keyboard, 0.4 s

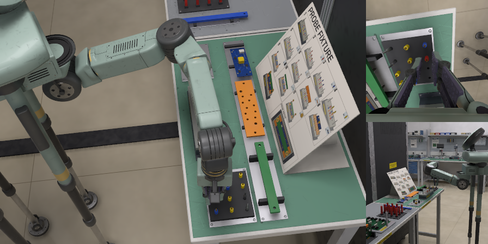R 21 1050 525, -1 100 0, -100 -1 4, 20. Camera 1918, -5 81 59, 100 6 0

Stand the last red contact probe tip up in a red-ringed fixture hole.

> d1 f2 s1
